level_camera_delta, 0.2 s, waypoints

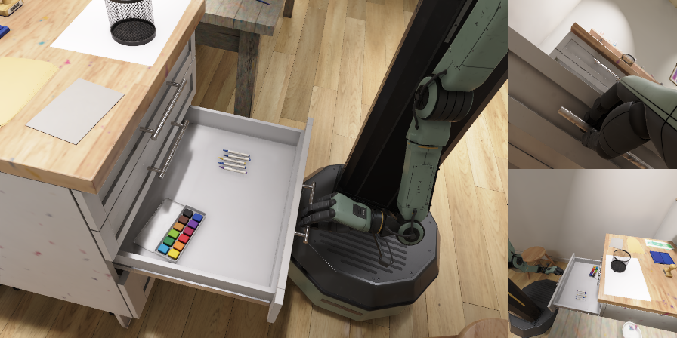R 228 867 522, -77 61 16, -60 -79 13, 0, tips 20 47 148, 31 62 149, 9 59 149, -13 52 67. Camera 1354, 8 78 62, 100 -10 0

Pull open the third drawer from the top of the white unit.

R519497496500500500500t502527489i496488496m498490494r500500500
